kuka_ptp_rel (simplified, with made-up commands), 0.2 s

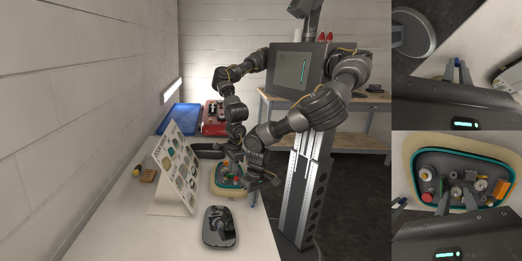R joints 79 -14 -120 70 -61 -1 4, 457 62 63, 0 0 -100, -12 -99 0, 31. L joints 76 29 -119 92 -54 -14 72, 470 245 27, 0 0 -100, 99 17 0, 13. Torso joints 942. Base. Camera 980 870 625, -36 -87 -35, -92 38 0

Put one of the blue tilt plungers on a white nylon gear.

R: PTP_REL {A1 1.28, A2 3.92, A3 3.99, A4 8.92, A5 -3.74, A6 -3.43, A7 1.70}
L: PTP_REL {A1 1.22, A2 0.33, A3 0.47, A4 1.88, A5 -1.35, A6 0.05, A7 1.40}
L: GRIP(0.0)
SET_torso({t1 -1.6})
